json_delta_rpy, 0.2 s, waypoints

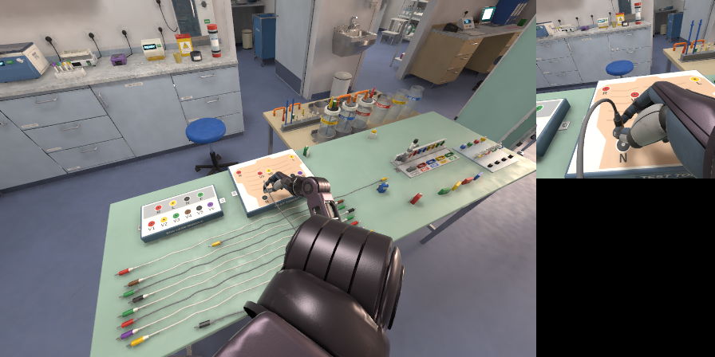R 346 -438 937, 59 44 -68, 60 -80 0, 1, tips 13 31 104, 13 50 105, 6 38 53, -8 36 47, -19 35 42. Base. Head -56 48. Camera 93 -69 1481, 37 -56 -74, -83 -55 0

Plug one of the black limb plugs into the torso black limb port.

{"arm": {"grip": 0.00, "thumb": {"thumb_x": 1.3, "thumb_y": 9.4, "thumb_z": -3.1}, "index": {"index_x": 1.1, "index_y": -8.9, "index_z": -3.1}, "ring": {"ring_x": -0.1, "ring_y": 0.1, "ring_z": -0.1}, "little": {"little_x": 0.2, "little_y": 0.0, "little_z": -0.1}}, "base": {"forward": -0.2, "left": -0.1, "turn_left": 0.0}}
